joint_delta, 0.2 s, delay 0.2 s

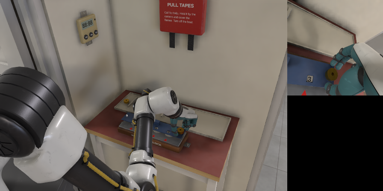R joints 6 22 101 -3 -79 43, 458 -407 930, 0 0 -100, 77 -64 0, 37, tips 15 20 124, 24 73 125, 6 73 125, -10 40 64, -22 40 56. Torso joints 452. Base. Camera -214 -405 1525, 82 16 -54, 15 -99 -6

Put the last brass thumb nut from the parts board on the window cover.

R572468468502485424499t500500500i500499500m500501500r500500502l501500503 B500500500
